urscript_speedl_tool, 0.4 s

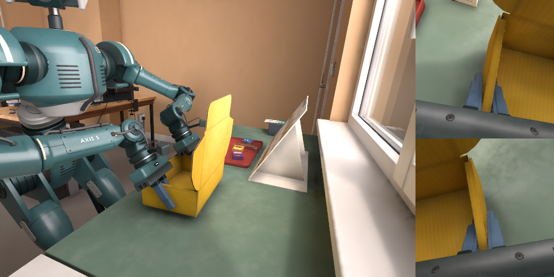R -81 342 523, 54 82 -19, -34 1 -94, 9. L -7 341 741, 54 82 -19, -34 0 -94, 9. Base. Camera 380, 1 30 95, 100 -3 0

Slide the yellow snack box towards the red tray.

speedl(in_tool([0.000, 0.000, 0.000, 0.00, 0.00, 0.00]), a=5) # right
rq_move(255) # right
speedl(in_tool([0.000, 0.000, 0.000, 0.00, 0.00, 0.00]), a=5) # left
rq_move(255) # left
set_base([0.026, 0.155, -0.091])
